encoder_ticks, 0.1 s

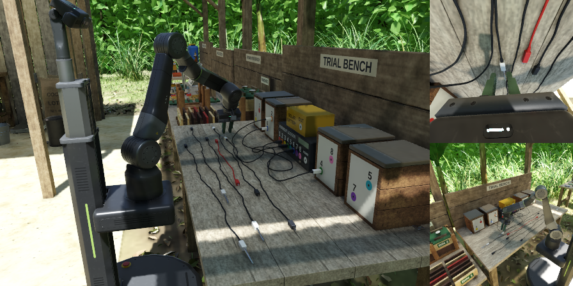R joints -36 31 83 26 54 -73, 470 330 52, -4 42 -91, -100 -10 -1, 23. Torso joints 325. Base. Camera 152 -1291 512, 15 94 -30, 99 -17 -3
1634,2406,2998,2349,2665,1219,23,325,0,0,2048

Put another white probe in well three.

1637,2425,3003,2363,2664,1161,23,325,0,0,2048
